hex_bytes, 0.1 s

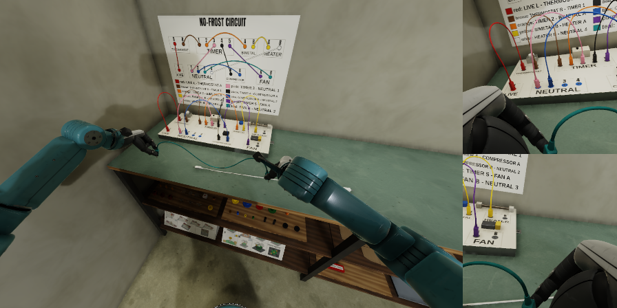R 126 392 337, -35 88 33, 68 0 73, 0, tips 15 36 124, 16 58 126, 6 45 63. L -297 392 457, 47 88 10, 20 0 -98, 1, tips 15 -36 124, 16 -59 126, 7 -45 63. Base. Camera 524, 0 66 75, 100 0 0

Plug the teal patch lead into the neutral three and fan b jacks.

8857AA8567B589C870FF48017C38187F283281980080080080F80E7FC8428C2782FFF800800800800800800800800800800800800
